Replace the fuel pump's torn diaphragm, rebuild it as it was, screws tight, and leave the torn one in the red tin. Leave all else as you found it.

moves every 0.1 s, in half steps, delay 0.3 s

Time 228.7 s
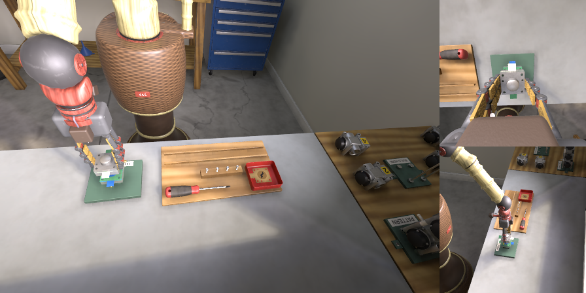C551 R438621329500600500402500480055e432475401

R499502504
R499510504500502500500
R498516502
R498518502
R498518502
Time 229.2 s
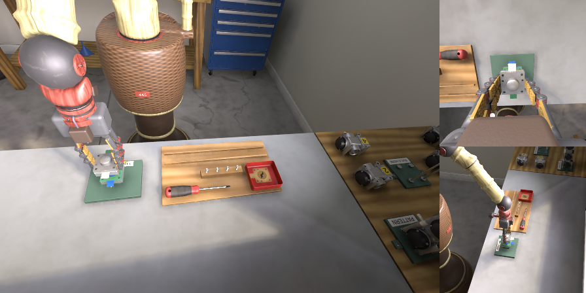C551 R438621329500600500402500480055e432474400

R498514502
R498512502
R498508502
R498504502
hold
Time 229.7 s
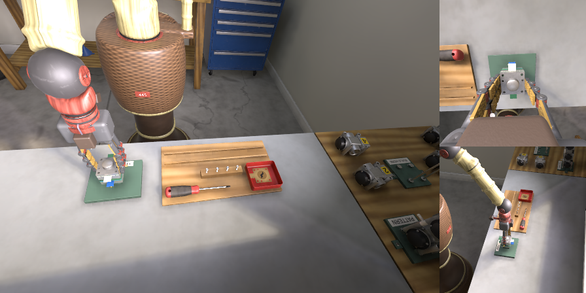C551 R438627329500600500402500481055e433477398

hold
R498498502500500500513
hold
hold
hold
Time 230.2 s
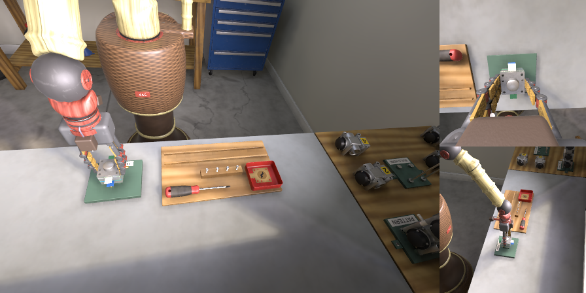C551 R438628329500600500402500481055e433478397

hold
hold
R500490502
R500480502
R502462502500504500500
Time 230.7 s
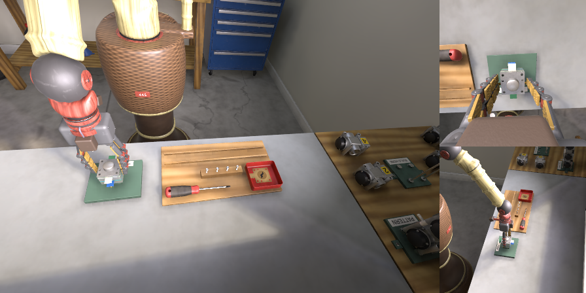C551 R438628329500600500402500481068e433478397

R509444504500510500500
R530440507500528500460
R557452512500556500460
R580470514500578498460
R592486514500590498500
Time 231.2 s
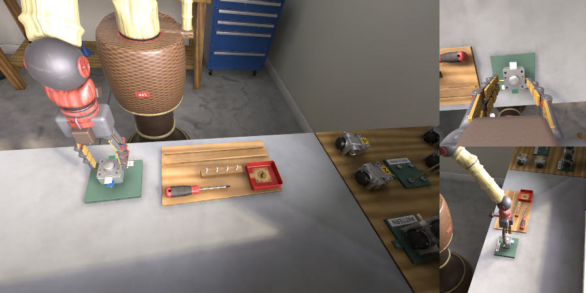C551 R440620329500600500401500486068e433475400

R596494515500594498500
R596496515500594498460
R595496517500594498463
R595498517500596498500
R595498517500596498500
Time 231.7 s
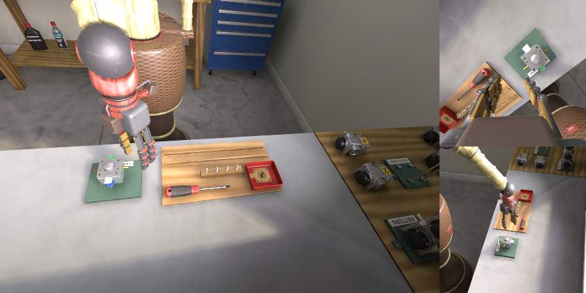C551 R461615332499600500416500555053e443471405

R595496517499596496500
R595498517499594496500
R593500518499594496500
R584514515502586498500
R571530511500572498500
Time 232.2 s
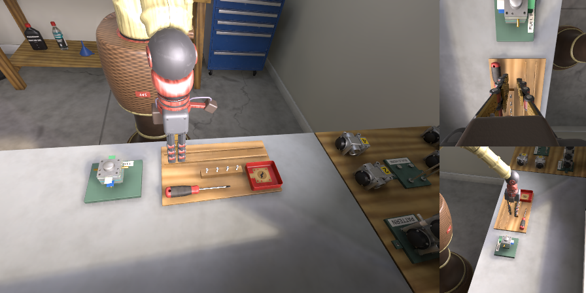C551 R484615336499600499477500597020e455473407

R548548509500552498500
R527558505500530498500
R509554504500514498500
R500540502
R498522502
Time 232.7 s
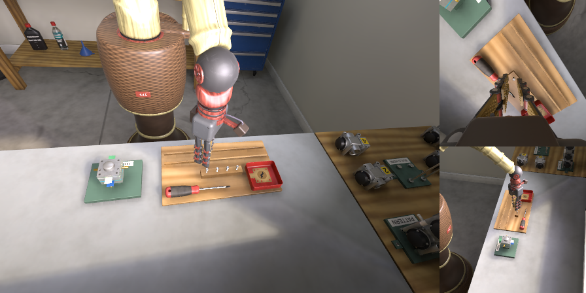C551 R505623339499600500545500589020e466479405

hold
hold
hold
R496504503
R498510502
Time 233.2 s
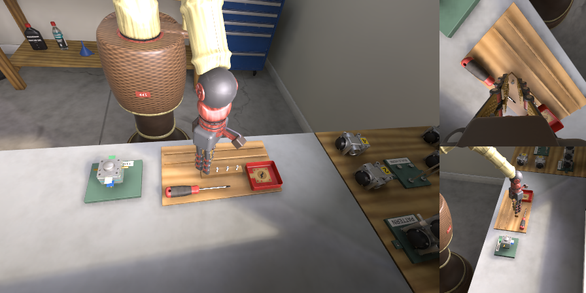C551 R505631339500600500548500588020e469485402

R498514502
R500510502
R498504502
R498498502500500500500
R496496503500500500489
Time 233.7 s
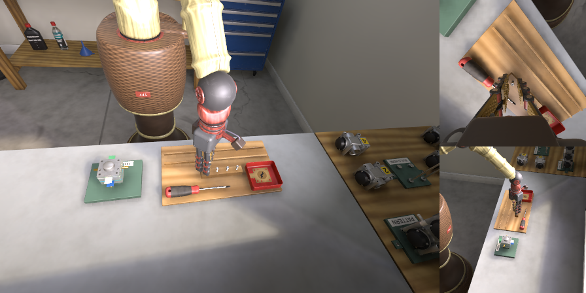C551 R505634340500600500548500588020e470486401

hold
hold
R498496500
hold
hold
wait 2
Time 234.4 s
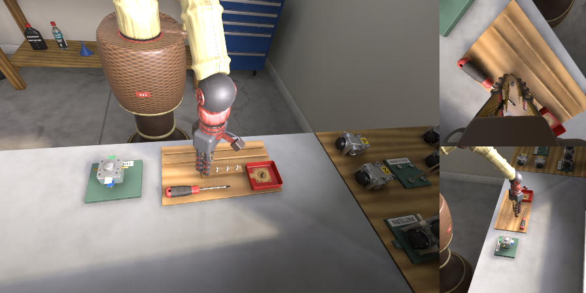C551 R505635340500600500548500588017e470487401

R498484502
R498468502
R498446502
R496432503
R490412502500502500500
R478404500500506500500
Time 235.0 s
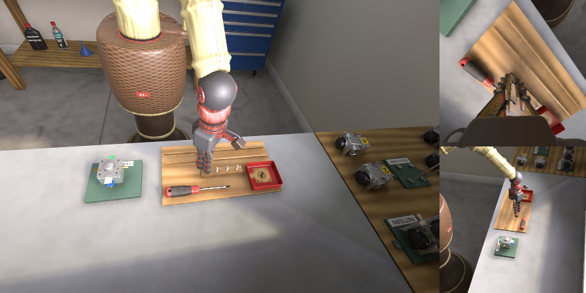C551 R505633340500600500548500588009e469485402

R440422497502516500500
R402452496502526502500
R377478492502532500500
R368490492500534500500
R365496494500534500500
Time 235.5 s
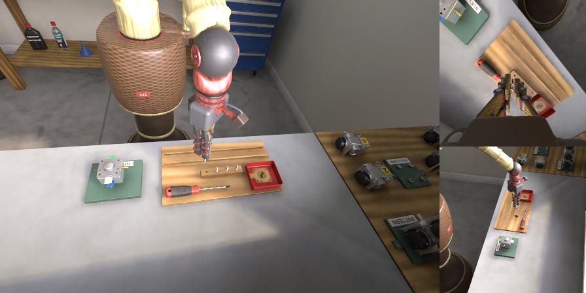C551 R503614339500600499551501586009e462473409

R365494494500534502500
R367494494500534502500
R366494492500534502500
R364494492498534502500
R368494492498532502500
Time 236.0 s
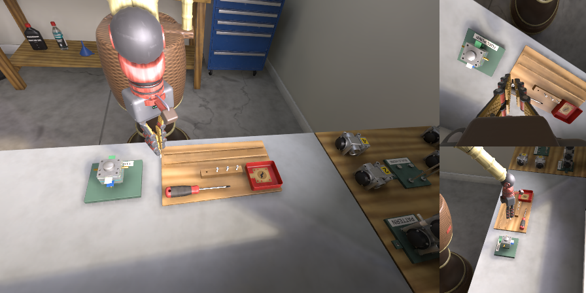C551 R471610337501600500573499568009e446468410

R393506495500526502500
R422520498500520502500
R459528499
R484526501498504502500
R498514502
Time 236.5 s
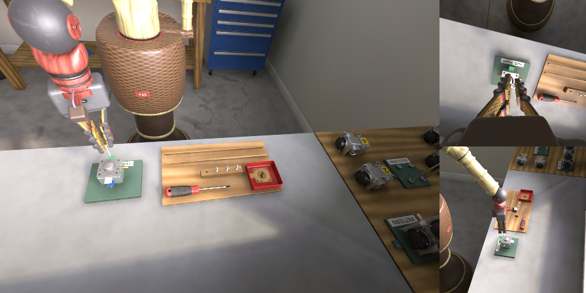C551 R436609335501600500590499543009e431466410

hold
R500496502500500500500
hold
hold
hold
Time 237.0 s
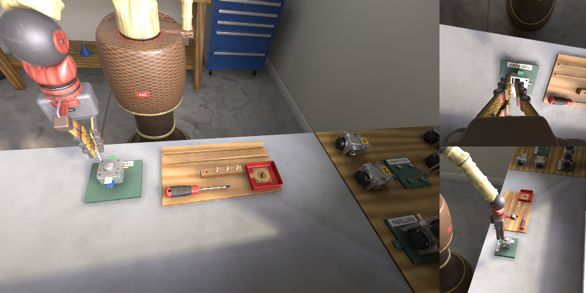C551 R431615335500600500592500538009e429469407

hold
R498500502500500498500
R499504504
R497504505500500498500
R498502502
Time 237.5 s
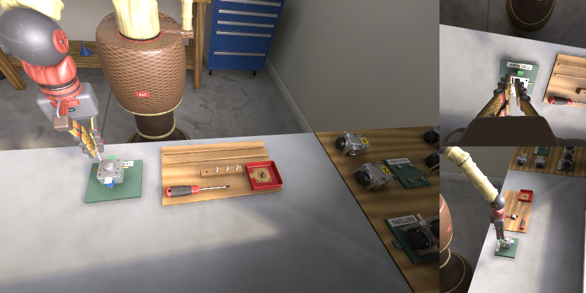C551 R431615334500600500592500538009e429469407

R498502500
R498504502
R498506502
R498506502
R500504502
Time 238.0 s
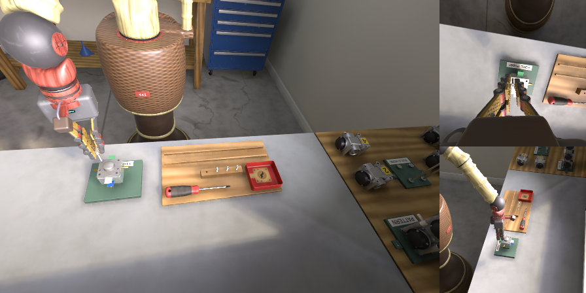C551 R431616335501600500592499538009e428470406

R500504502
R498502502
R498502502
R498502502
hold
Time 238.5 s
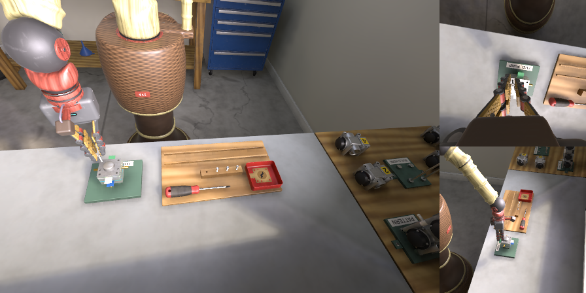C551 R431618335501600500592499538009e429471405

R498500502
hold
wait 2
R500502500
R500508500
R498512502
